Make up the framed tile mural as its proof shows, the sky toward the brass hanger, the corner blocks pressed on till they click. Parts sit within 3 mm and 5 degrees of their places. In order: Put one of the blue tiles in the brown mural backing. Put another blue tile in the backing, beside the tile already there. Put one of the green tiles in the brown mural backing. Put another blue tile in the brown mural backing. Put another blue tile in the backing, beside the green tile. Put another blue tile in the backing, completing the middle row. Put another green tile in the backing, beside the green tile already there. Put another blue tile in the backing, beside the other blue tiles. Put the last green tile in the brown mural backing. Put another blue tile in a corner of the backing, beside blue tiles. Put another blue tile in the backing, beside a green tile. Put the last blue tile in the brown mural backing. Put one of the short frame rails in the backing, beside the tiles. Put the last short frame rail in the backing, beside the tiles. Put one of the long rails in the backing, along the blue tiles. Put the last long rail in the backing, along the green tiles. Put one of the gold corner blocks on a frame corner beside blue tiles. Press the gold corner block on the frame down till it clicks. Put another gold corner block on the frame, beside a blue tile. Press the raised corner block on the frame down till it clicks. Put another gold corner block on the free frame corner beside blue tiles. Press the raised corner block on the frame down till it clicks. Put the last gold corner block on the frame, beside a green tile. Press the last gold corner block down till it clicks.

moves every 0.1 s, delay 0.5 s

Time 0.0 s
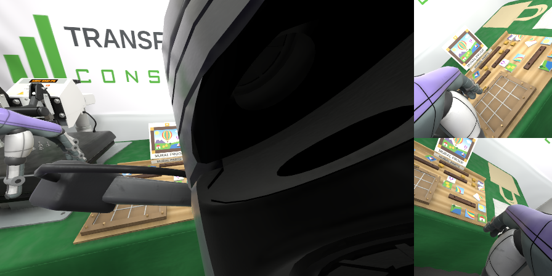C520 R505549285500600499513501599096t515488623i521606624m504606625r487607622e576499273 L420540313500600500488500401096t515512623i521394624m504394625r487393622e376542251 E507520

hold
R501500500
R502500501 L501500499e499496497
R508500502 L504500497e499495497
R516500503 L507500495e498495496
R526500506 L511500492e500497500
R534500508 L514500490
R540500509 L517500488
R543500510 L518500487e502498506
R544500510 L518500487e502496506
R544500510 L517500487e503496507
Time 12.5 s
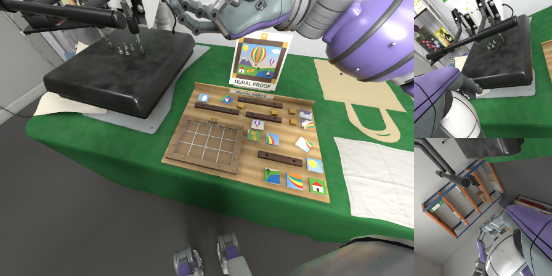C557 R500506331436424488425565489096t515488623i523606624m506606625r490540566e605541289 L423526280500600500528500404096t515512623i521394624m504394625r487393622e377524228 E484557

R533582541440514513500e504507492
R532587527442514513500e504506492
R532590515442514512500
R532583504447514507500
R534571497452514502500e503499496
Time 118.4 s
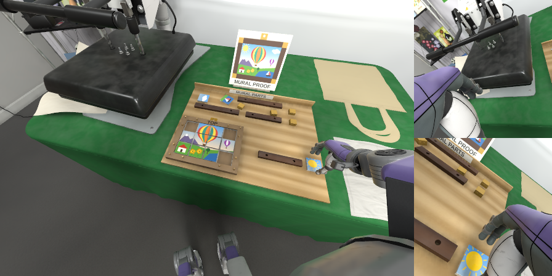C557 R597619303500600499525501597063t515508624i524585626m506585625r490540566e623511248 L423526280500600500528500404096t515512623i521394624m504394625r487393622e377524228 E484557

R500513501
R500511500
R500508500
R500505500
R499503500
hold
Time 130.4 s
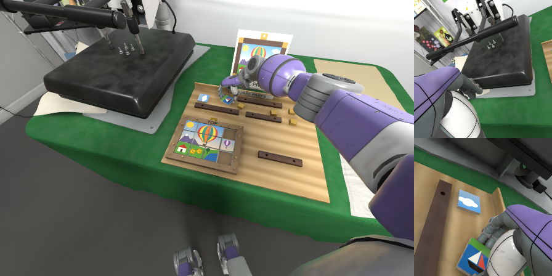C557 R524624391500600500421500562048t515514624i523577625m506576625r490540561e564553311 L423526280500600500528500404096t515512623i521394624m504394625r487393622e377524228 E484557

R496497454499518501500m499492498r500501499
R493497450499519501500
R492499445499521501500
R492500442500524501500r500501499
R492500436500527501500
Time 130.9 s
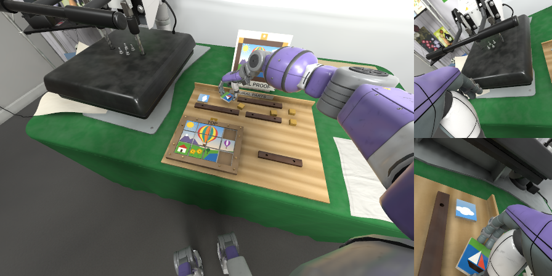C557 R524616385501600500428501569048t515514625i524577626m507576625r490541557e580547307 L423527280500600500528500404096t515512623i521394624m504394625r487393622e377524228 E484557

R492499432500528501500
R491499429500529500500
R492499430500529500500
R492501432499528500500e481528501
R493502437499526500500e475530503
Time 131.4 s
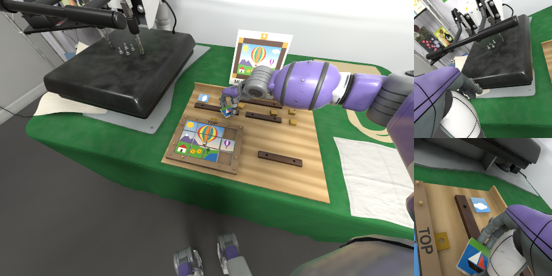C557 R521616357501600500459501591048t515514625i524577626m506576625r490542556e595547298 L423526280500600500528500404096t515512623i521394624m504394625r487393622e377524228 E484557

R494504452499520500500e476527502
R496505468499513500500
R498507485499506499500
R499508494
R499507499
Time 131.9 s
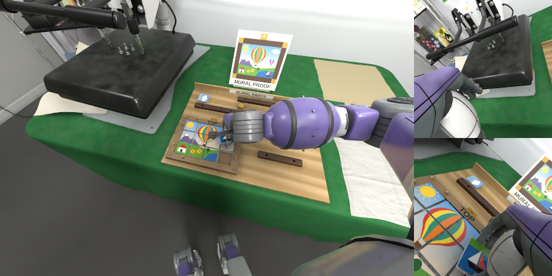C557 R518615322499600500508500600048t515514625i524577626m506576625r490543556e590559296 L423526280500600500528500404096t515512623i521394624m504394625r487393622e377524228 E484557

R499506500
hold
hold
R500500500
hold
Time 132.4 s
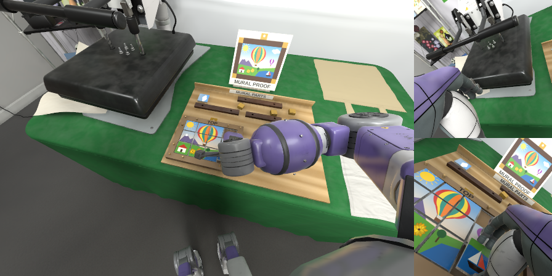C557 R516618310500600500524500597048t515514625i524577626m506576625r490543556e585566295 L423526280500600500528500404096t515512623i521394624m504394625r487393622e377524228 E484557

hold
R500500499500499500500
R500501499500498500500
R500502499t499512498m500493498
hold
R500502500
R500501500
hold
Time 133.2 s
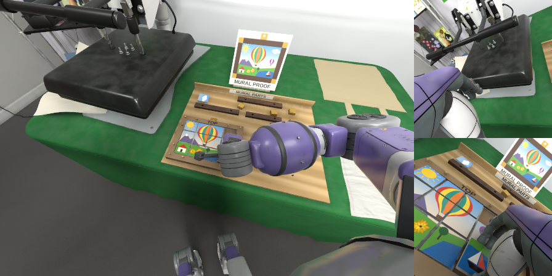C557 R516619310500600500523500597048t515514625i524577626m506576625r490543556e585566294 L423526280500600500528500404096t515512623i521394624m504394625r487393622e377524228 E484557

hold
Rt500508500i500498500m500496499
R500499500t500501500i500499500m500499500
R500498500t500499500i500501500m500501500
R500498500t500499500i500502500m500502500
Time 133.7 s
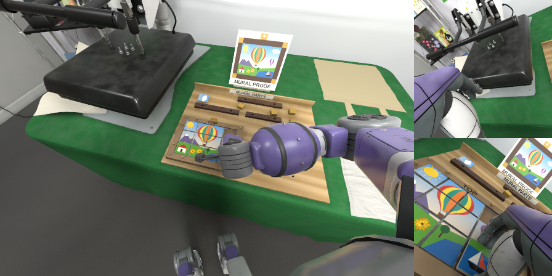C557 R516620310500600500522500597048t513514624i524576626m506576625r490543556e585566294 L423526280500600500528500404096t515512623i521394624m504394625r487393622e377524228 E484557

R500497500t500498500i500503500m500502500
R499495501t500497500i500505500m500505500r500499502
R495493504t501495500i500507500m500507500r500499505
R488493509t501497500r500499505
R472493520m500504500r500499506e473501515
R457494530t501500500r500499505e458502521
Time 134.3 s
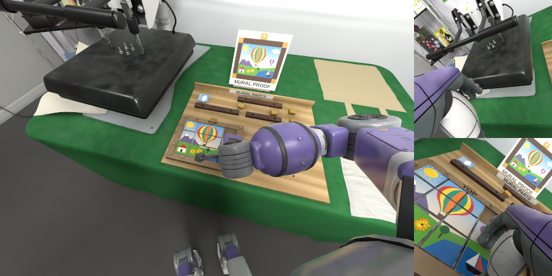C557 R516619310500600500522500597052t513512624i524578626m506578625r490543556e585566294 L423526280500600500528500404096t515512623i521394624m504394625r487393622e377524228 E484557

R448495536500501500500r500499504e450502521
R444497539r500499503e446502518
R445499539e446499514
R445501540r500500501e445496511
R450502536e449495507
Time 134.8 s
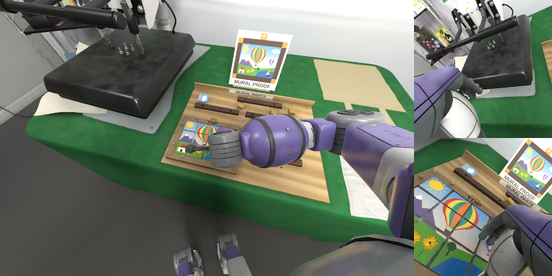C557 R506616317500600500522500597062t514508624i524585626m506585625r490541563e575566300 L423526280500600500528500404096t515512623i521394624m504394625r487393622e377524228 E484557

R456503531501501501500e455494503
R471504520e469497501
R486504511
R497505504
R500504502
